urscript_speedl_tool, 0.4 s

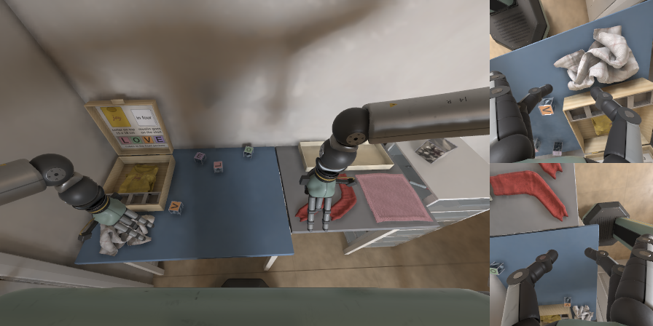R 217 556 279, 0 100 -1, 0 -1 -100, 42, tips 0 -31 145, 23 99 132, 0 29 146, -23 101 131. L -427 650 231, 0 100 -1, -94 0 34, 60, tips 0 40 145, 23 -100 132, 0 -38 147, -23 -100 132. Base. Head 0 52. Camera 1617, 0 79 61, 100 0 0

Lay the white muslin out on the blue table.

speedl(in_tool([0.000, 0.000, 0.000, 0.00, 0.00, 0.00]), a=5) # right
rq_move(170) # right
set_thumb([0.000, 0.000, 0.000]) # right
set_index([0.000, 0.000, 0.000]) # right
set_middle([0.000, 0.000, 0.000]) # right
set_ring([0.000, 0.000, 0.000]) # right
speedl(in_tool([0.053, 0.047, 0.024, 0.00, -0.02, -0.14]), a=5) # left
rq_move(145) # left
set_thumb([0.000, -0.013, 0.000]) # left
set_index([0.000, 0.000, 0.000]) # left
set_middle([0.000, 0.011, 0.000]) # left
set_ring([0.000, 0.000, 0.000]) # left
set_base([0.000, 0.000, 0.000])
set_head([0.00, 0.00])
